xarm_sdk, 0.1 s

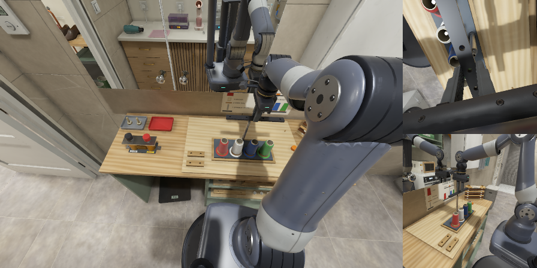R 502 44 245, 0 0 -100, 99 16 0, 21. Base. Camera 13 170 718, 58 14 -80, 23 -97 0
arm.set_servo_cartesian([502.3, 44.4, 244.5, -179.9, -0.3, 99.5])
arm.set_gripper_position(165)
base.move(0.0, 0.0, 0.0)

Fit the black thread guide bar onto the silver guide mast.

arm.set_servo_cartesian([504.8, 49.4, 243.1, -179.9, -0.2, 100.0])
arm.set_gripper_position(75)
base.move(0.0, 0.1, 0.0)
